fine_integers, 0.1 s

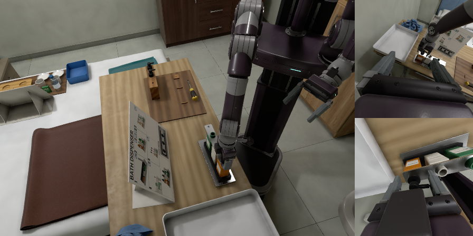R 527 -44 155, 1 0 -100, -74 -68 -1, 72. L 371 139 424, 75 -37 -55, -44 -90 0, 94. Base. Camera 1046 122 1062, -52 -39 -76, -54 84 -7
52685,-4357,15479,-28712,12640,-93,7220,37072,13912,42400,25229,-5795,13636,9400,0,0,0

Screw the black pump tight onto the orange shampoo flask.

52744,-4394,15485,-30840,5722,-60,7220,37072,13931,42397,25228,-5802,13654,9400,1,-3,1
